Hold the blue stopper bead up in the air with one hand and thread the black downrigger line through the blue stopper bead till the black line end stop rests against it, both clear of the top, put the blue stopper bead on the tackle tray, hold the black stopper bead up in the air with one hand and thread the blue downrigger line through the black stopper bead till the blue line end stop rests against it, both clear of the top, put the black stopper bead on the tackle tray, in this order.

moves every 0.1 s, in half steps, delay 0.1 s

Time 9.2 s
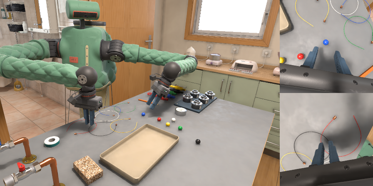C520 R449607434500600500407500537013e325545461 L516601472452587486472500596044e592564596

R515494524498566499500
R513492523500564500500
R513494523500566500500
R515494522500566500500
R515494522500564500500
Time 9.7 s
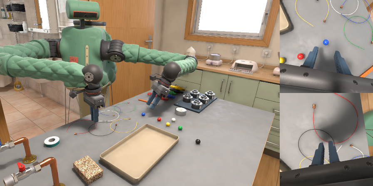C520 R453606440500600500444500583013e329544461 L516601472452587486472500596044e592564596

R515494522500562500500
R513494520500552500500e524498499
R509496515500542500500e522498500
R505496511498528499500 Le501494491
R502496508500516500500
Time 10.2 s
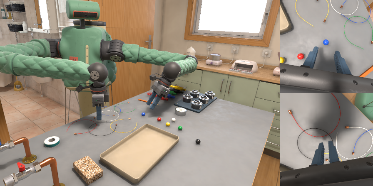C520 R457605444499600500485500599013e331542461 L516601472452587486472500596044e592564595

R499492504 L497494501
hold
hold
R499496502
hold
R498500503498494499500 L490500501500506493500
